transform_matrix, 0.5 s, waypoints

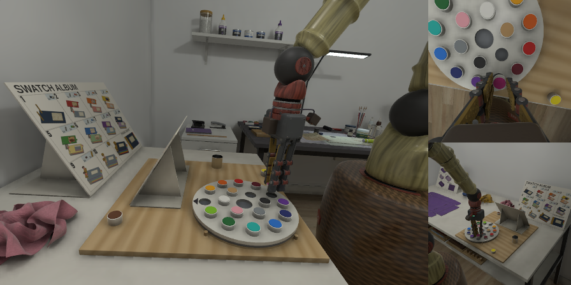R 359 196 69, 0 0 -100, 63 -78 0, 26. Base. Camera 334 701 299, 35 -89 -28, -92 -38 8
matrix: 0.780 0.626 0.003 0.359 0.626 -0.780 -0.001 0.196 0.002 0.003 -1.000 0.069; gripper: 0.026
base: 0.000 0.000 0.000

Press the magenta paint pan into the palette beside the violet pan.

matrix: 0.780 0.626 0.004 0.356 0.626 -0.780 -0.001 0.196 0.003 0.003 -1.000 0.063; gripper: 0.017
